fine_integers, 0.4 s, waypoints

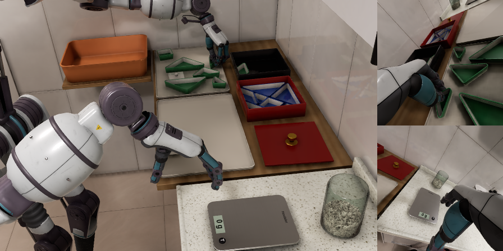R 597 -121 204, 0 0 -100, 97 26 0, 119, tips 21 -14 152, 30 130 154, 6 130 154. L 375 800 32, -5 2 -100, -93 36 5, 0, tips 21 -50 153, 33 -68 155, 9 -69 154. Base. Camera 899 -774 864, -32 75 -58, 93 36 -6
59692,-12143,20350,-19085,-24949,13,11900,2129,-1359,15190,2993,12964,15359,576,13032,15449,37507,80039,3229,17584,-25634,-653,0,2111,-4968,15310,3349,-6760,15475,879,-6888,15417,0,0,0

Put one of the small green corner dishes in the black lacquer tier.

59704,-12169,20382,-19086,-24952,11,11900,2125,-1353,15192,2996,12954,15362,572,13023,15453,38338,79980,7116,17663,-25643,-586,0,2317,-6372,14838,3179,-6043,15179,816,-6352,15195,-11,13,2
